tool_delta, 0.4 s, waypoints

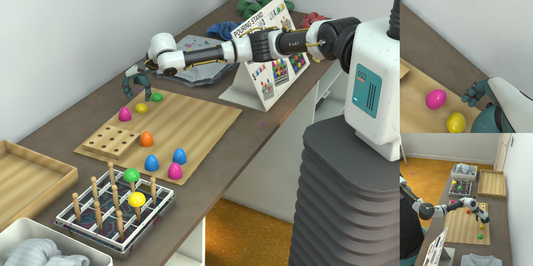R -201 947 1640, 3 100 2, -88 2 48, 52, tips 15 13 124, 24 80 125, 6 81 125, -10 40 66, -22 39 59. Base. Camera 1025, 0 56 83, 100 0 0

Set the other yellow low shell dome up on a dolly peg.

R482508531498503502499t500500500i500501500m500499500r500500500l500500499
